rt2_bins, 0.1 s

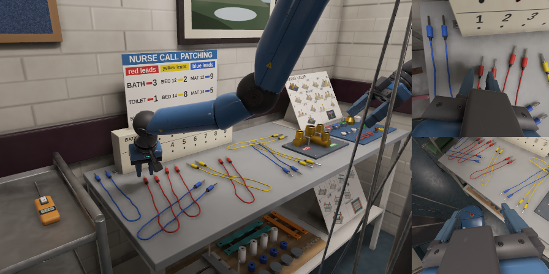R 285 34 1041, -6 68 -73, 100 9 0, 94. L 254 684 835, 42 24 -88, 50 -87 0, 30. Base. Camera -560 359 1269, 93 14 -35, 15 -99 0

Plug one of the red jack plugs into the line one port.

0 128 128 128 128 128 128 0 130 128 122 128 128 128 174 128 128 128
